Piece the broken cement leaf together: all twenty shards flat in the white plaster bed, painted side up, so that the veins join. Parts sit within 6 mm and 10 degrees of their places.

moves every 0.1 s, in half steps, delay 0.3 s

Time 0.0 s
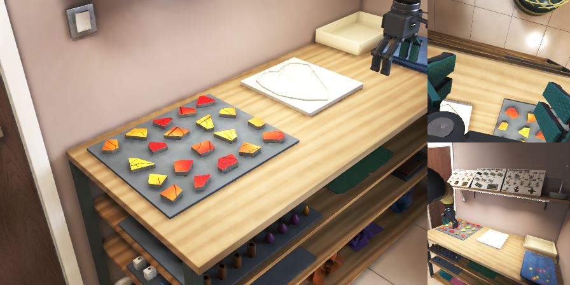C534 R615633535500600500422500438112e731542526

hold
B503500501
B512500502
B524500504
B535500507
B545500509
R498500501 B553501511
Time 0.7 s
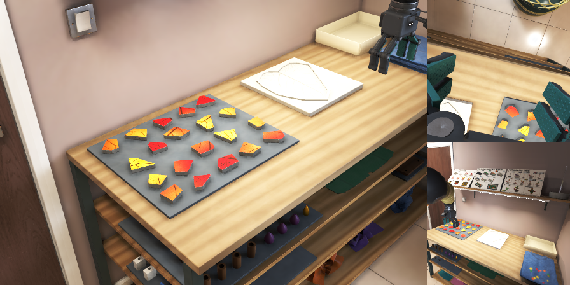C534 R614632536500600500422500438112e729542528

B560501513
B564501512
B566501512
B565501512
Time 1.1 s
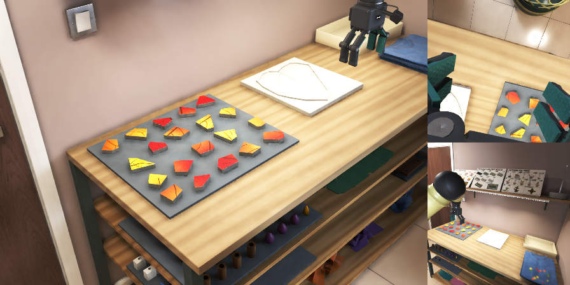C534 R595632551500600500424500435112e713542544

B561501511
B555500510
B548500508
B538500508
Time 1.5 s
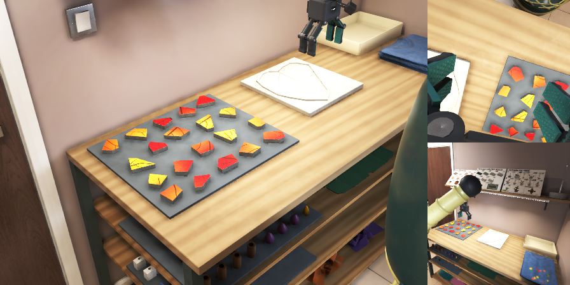C534 R571633570500600500426500432112e689542567

B527500507
B515500504
hold
hold
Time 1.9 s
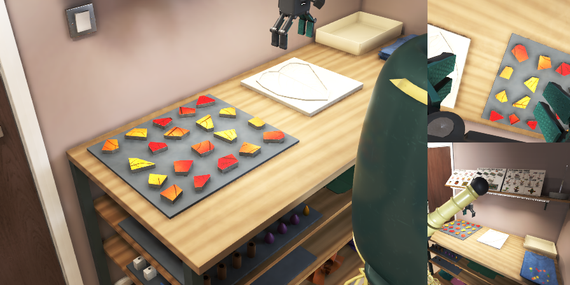C534 R554633583500600499428500431112e672542583

hold
hold
hold
hold
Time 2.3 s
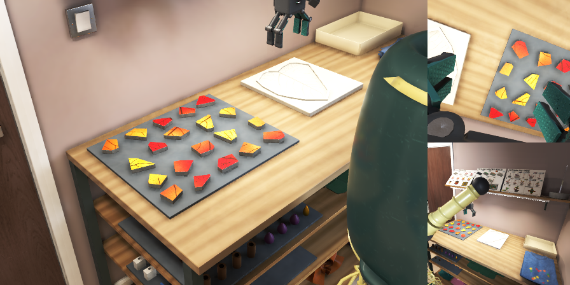C534 R552632584500600500428500430112e668542587

hold
hold
hold
R508504512498506501500
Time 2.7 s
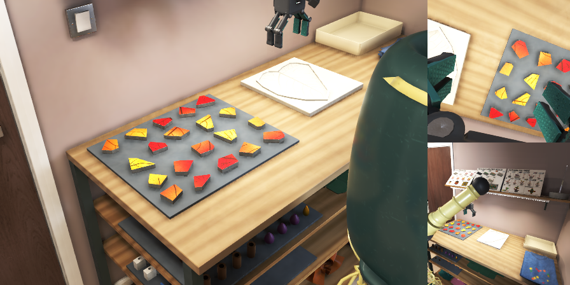C534 R552632584500600500428500430112e668542587

R518510526496514499500
R530518543492526500500
R539526557488538502500e545536516
R550532573486544502500e556548520
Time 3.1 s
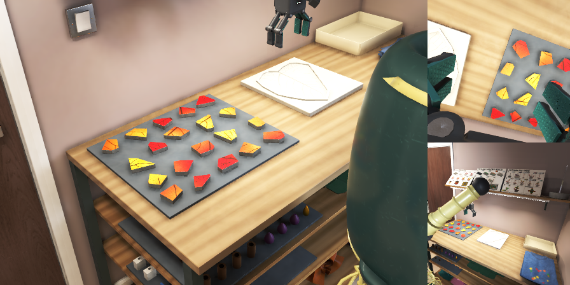C534 R553633585500600499426499433112e669542587

R558536585486544502500e565554520
R559538591487544504500e568556517
R560540592487546506500e567558513
R562540592487546506500e567560509
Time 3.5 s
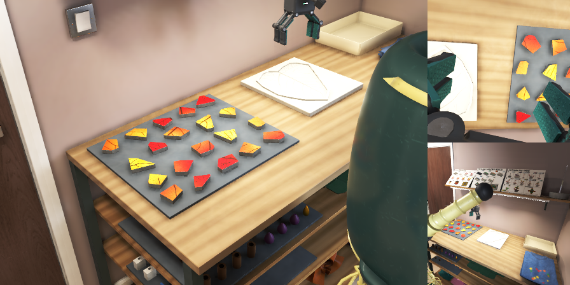C534 R561638597497600491412493453112e678550590

R562538592488544508500e565562507
R557538591490544509500e562562504
R554536588492546509500e559560501
R548532575492544509500
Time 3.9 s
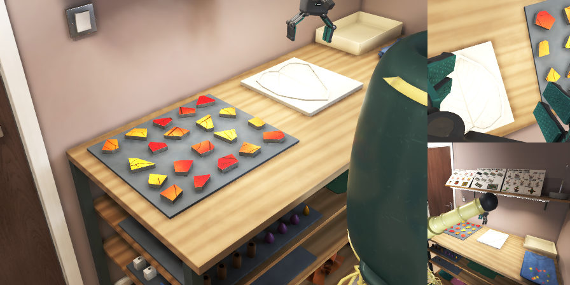C534 R576648620487597481402485490112e693563593

R540524561493540511500
R528518544496530508500
R518510530499518504500
R507504515501508502500
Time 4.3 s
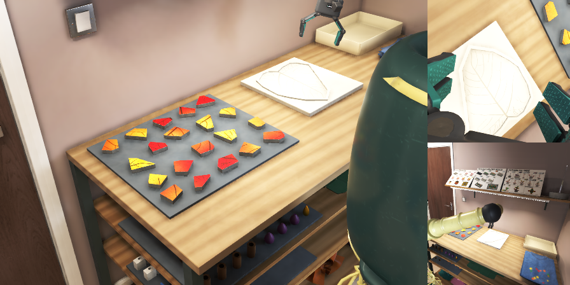C534 R586655636475595480404479520112e706576593

hold
hold
hold
hold
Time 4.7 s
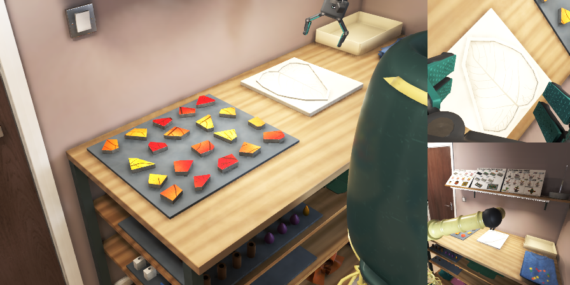C534 R591658644468593482410475536112e711581593

hold
R490490486500502500500e500498500
R477478472500504500500e493486498
R463466455497506499500e484470496
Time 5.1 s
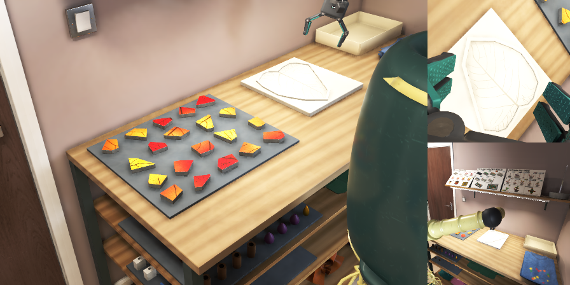C534 R591658644468593483410475536112e711581593

R450456440497508497500e477458494
R437446425495510497500
R432440414496510499500
R429434411496508499500e458434486
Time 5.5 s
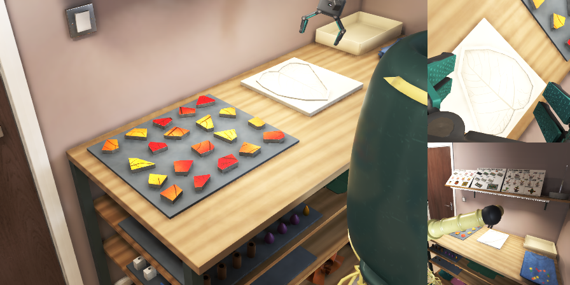C534 R585652637468593482411477539112e709578592

R426434410494508500500e454436487
R426436410494510500500e449436484
R426434410494510500500e448436480
R426434410494510500500e445436477
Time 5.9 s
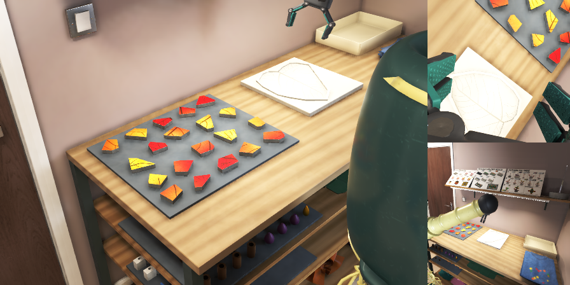C534 R571640619468593482414479546112e701564589

R424434410494510500500e442436474
R424434410494510500500e441438472
R426436410494508500500e441440470
R427436412494508500500e439442466
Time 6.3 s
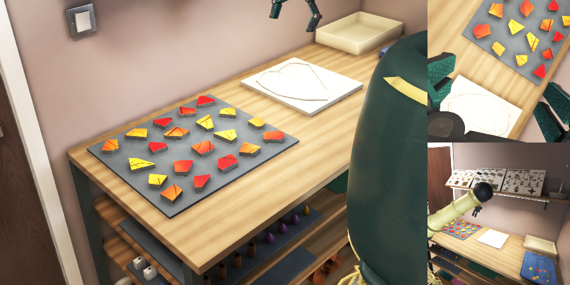C534 R555626599468593481418482554112e690549585

R425434412494510500500e439446464
R424434410494510502500e438448463
R424434410494510502500e440450460
R426434410494510500500e436452457
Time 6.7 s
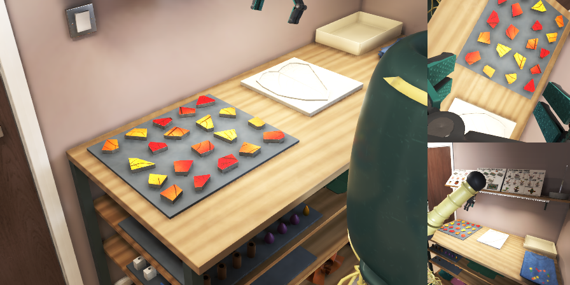C534 R539612580468592480421486560112e676535578

R425436412494508500500e436456455
R425436412494508502500e437458452
R427436414492510502500e442462453
R437442423492510502500e449470457
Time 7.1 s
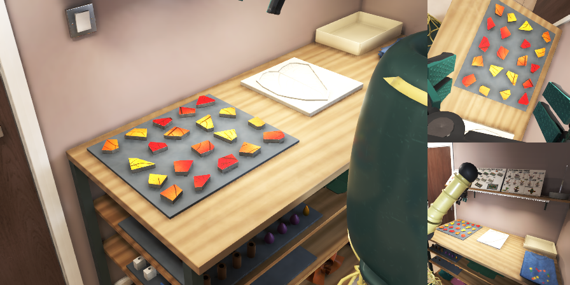C534 R523598560467592479426489566112e662523568

R447454437494508502500e457476463
R461466455496506501500e469484474
R474476470497504503500
R487488485
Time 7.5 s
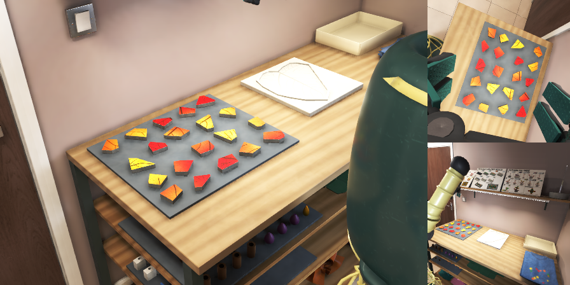C534 R510587545466591477430491571112e649515557

hold
hold
R500500500500500500500
R497502499
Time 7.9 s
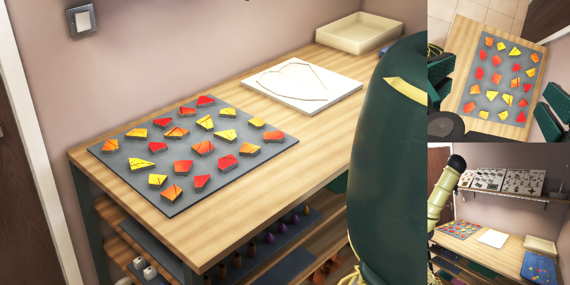C534 R504582537464590477433492574112e644512553

R492516496501496497500
R485534492503492497460
R472556485505486494460
R464576480505480490460e428514516
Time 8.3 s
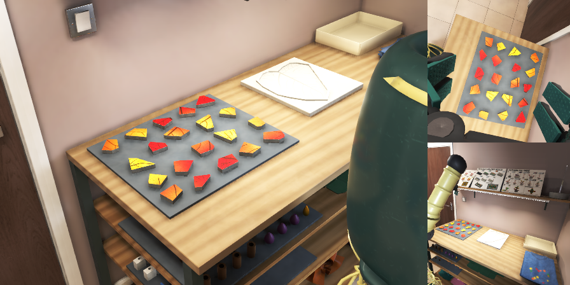C534 R503582537464590477433492573112e644512553

R457594476507476489500e409520518
R450608474510474491500e399524510
R447614472510476491463e392528504
R447614470510476491500e389532501
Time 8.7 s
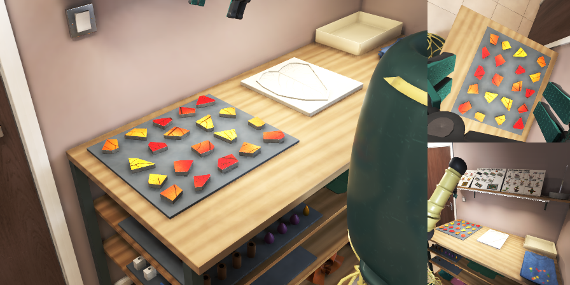C534 R499593535471593476425493566112e633514555

R447614470510476493500e390534496
R447616472511474495500e390538490
R447616472511474495500e390542484
R447614470511476495500e389548480
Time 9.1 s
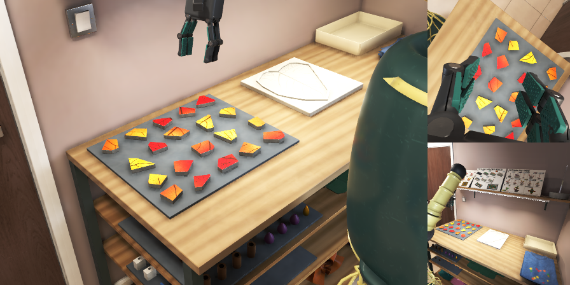C534 R486621528484596479413496548064e609520556

R447614470513476494500e392552475
R447614472513476496500e394556470
R446614473513476496500e397560465
R447614472511474496500e398564462
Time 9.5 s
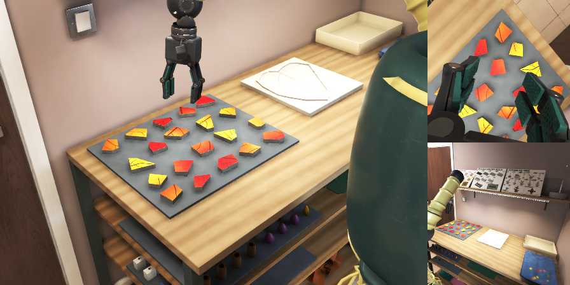C534 R474646522492598484405498531064e585529554

R450616474512474498500e405566458
R453612477515476500500e414568458
R465600481513482500500
R476584491508486500500
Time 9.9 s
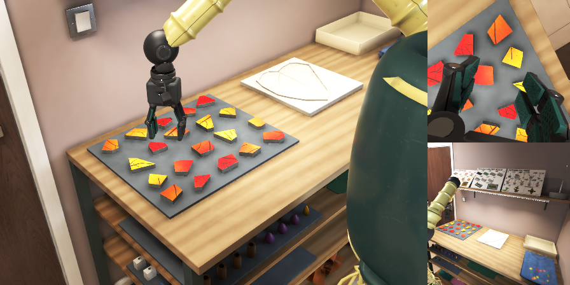C534 R463671516499600492401500511064e562543547

R489562497
R496542499
R500520500
R500506500501500502500
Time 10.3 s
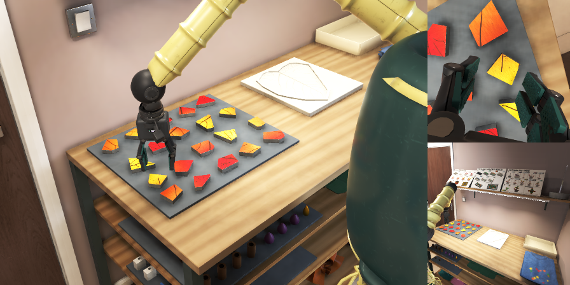C534 R456692512501600499400501498064e546557539

hold
hold
R497514499
R493528498e488520502
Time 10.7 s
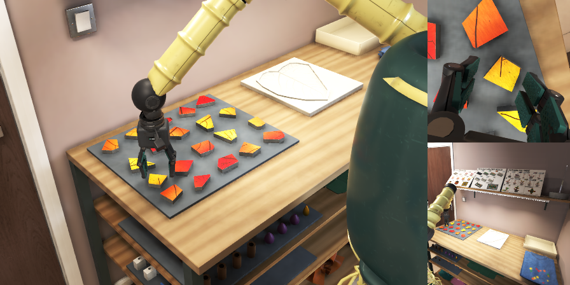C534 R456696512500600500400500498064e543560538

R494532500e487522504
R498526501e490516501
R502514499e496508499
hold
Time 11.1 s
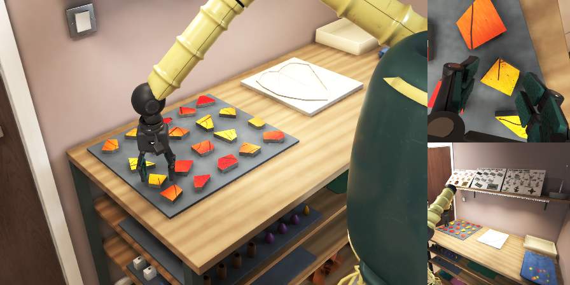C534 R455699512500600500400500498064e542562538

hold
R500500500500502500478
hold
hold
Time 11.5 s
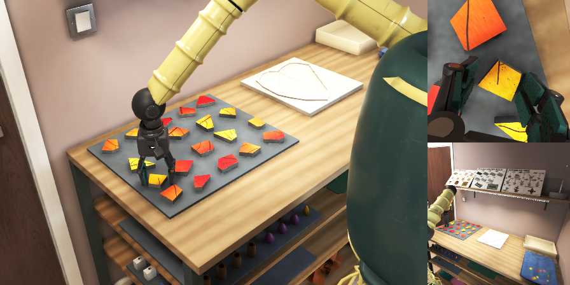C534 R455703512500600500400500499064e541564538

R500498500
hold
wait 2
R500482500
R503464503501498502500
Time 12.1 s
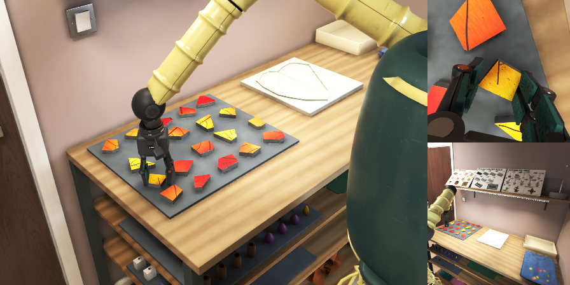C534 R455703512500600500400500499051e541564538

R515450516500492500500
R533446534500484500500e545464543
R556456560500466500500e562468571
R577472579499450498500e574476590
